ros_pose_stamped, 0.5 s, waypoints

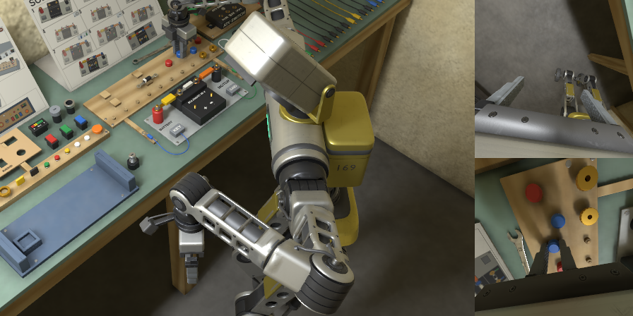R 333 -589 887, 1 1 -100, -70 71 0, 22. L 293 312 1115, 0 0 -100, 0 -100 0, 110. Base. Camera 277 1031 2279, -6 -64 -76, -100 5 4
right_pose: {position: {x: 0.3331, y: -0.5886, z: 0.8868}, orientation: {x: -0.380, y: 0.925, z: 0.001, w: 0.005}}
right_gripper: {position: 0.0217}
left_pose: {position: {x: 0.2926, y: 0.3118, z: 1.1151}, orientation: {x: 1.000, y: 0.000, z: 0.000, w: 0.000}}
left_gripper: {position: 0.1100}
base: {forward: 0.0000, left: 0.0000, turn_left: 0.000}

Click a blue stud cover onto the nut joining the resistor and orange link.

right_pose: {position: {x: 0.3220, y: -0.5536, z: 0.9236}, orientation: {x: -0.381, y: 0.925, z: 0.001, w: 0.004}}
right_gripper: {position: 0.0001}
